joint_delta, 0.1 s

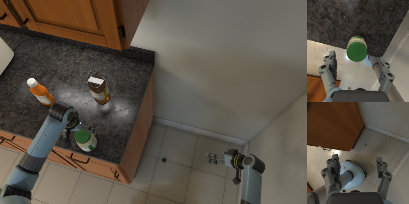R joints 13 7 69 40 -69 -39, 494 -185 916, 27 50 -82, 51 -80 -32, 94. L joints 1 43 104 44 -100 24, 377 440 1069, 3 0 -100, 23 -97 1, 104. Torso joints 704. Camera 122 27 2039, 45 13 -88, 28 -96 0

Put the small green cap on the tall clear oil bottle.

L500497497497502502500
